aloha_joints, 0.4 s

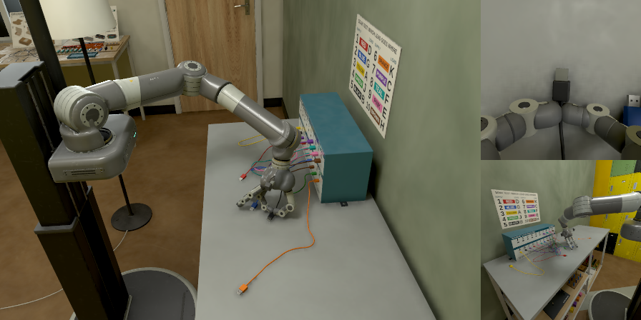R joints -45 91 -71 88 51 83 150, 614 -31 8, -16 -20 -97, -85 53 3, 0, tips 0 -11 159, 30 118 163, 0 9 161, -30 121 161. Torso joints 891. Base. Camera 510 -1015 893, 0 83 -55, 100 -4 -5
[-0.791, 1.597, -1.240, 1.535, 0.897, 1.457, 2.617, 0.00, 0.000, -0.011, 0.159, 0.030, 0.118, 0.163, 0.000, 0.009, 0.161, -0.030, 0.121, 0.161, 0.891, 0.000, 0.000, 0.000]

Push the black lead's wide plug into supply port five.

[-0.804, 1.578, -1.253, 1.555, 0.882, 1.457, 2.611, 0.00, 0.000, -0.006, 0.156, 0.030, 0.114, 0.165, 0.000, 0.000, 0.157, -0.030, 0.119, 0.162, 0.891, 0.000, 0.000, 0.000]
